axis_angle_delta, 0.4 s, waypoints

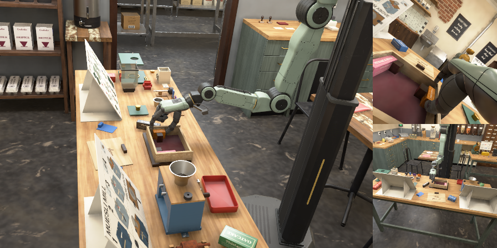R 640 210 59, 36 16 -92, 84 37 39, 39, tips 19 16 149, 19 96 150, 8 53 89, -13 48 80. Base. Camera 424 1554 883, 6 -86 -50, -98 -14 11

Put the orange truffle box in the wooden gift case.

position: 1.8 0.8 0.0; gripper: 3.9; thumb: 0.0 0.0 0.0; index: 0.0 0.1 0.0; middle: 0.0 0.0 0.0; ring: 0.0 0.0 0.0
